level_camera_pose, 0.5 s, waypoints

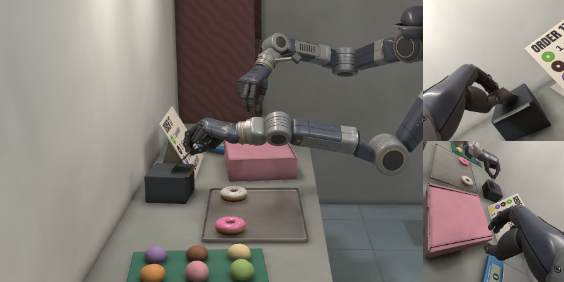R 121 457 2084, -12 98 -17, -58 -21 -79, 28, tips 15 25 124, 24 68 125, 7 69 125, -10 41 66, -22 39 59. L -62 487 1725, -70 70 12, 69 71 -12, 0, tips 15 -42 123, 23 -54 125, 7 -56 124, -10 -43 56, -22 -42 51. Base. Camera 618, -1 26 97, 100 2 0
R530614771488598483442479421028t500500500i500500500m500500500r500500500l500500500 L484622681430570512569571488000t500500500i500500500m500500500r500500500l500500500 B500500500

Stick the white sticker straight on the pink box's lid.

R531614771488598483442479421029m500499500l501500499 L497604681t501496499i500502499m500502499l501501500
